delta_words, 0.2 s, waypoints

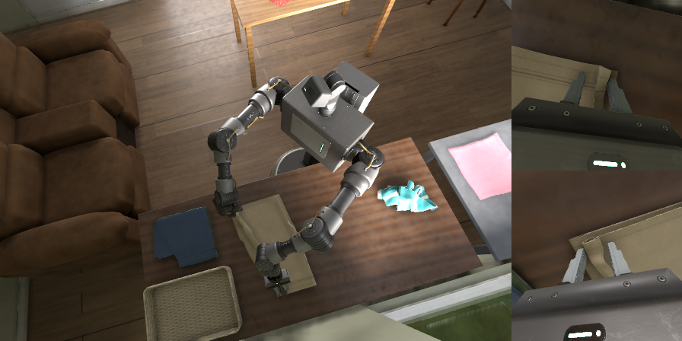R -191 1338 276, 16 99 4, 96 -17 24, 39. L 38 1338 -94, 25 86 -45, -95 12 -29, 39. Base. Camera 1367, -6 93 35, 100 7 0

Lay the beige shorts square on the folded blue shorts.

R left 19 down 1 near 4 tipnear 2 tipleft 8 L left 20 down 1 near 4 tipnear 1 cw 2 tipleft 6 B500500500
